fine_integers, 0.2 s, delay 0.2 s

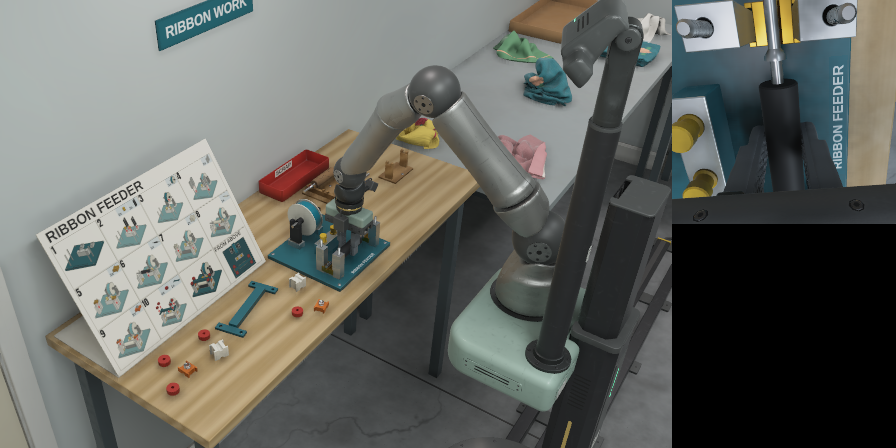R 501 28 40, 0 0 -100, -100 -1 0, 25. Base. Camera -328 1265 1174, 47 -67 -58, -81 -58 1
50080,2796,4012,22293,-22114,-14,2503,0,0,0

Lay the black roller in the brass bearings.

50086,2784,3486,22300,-22134,21,1707,4,-2,0
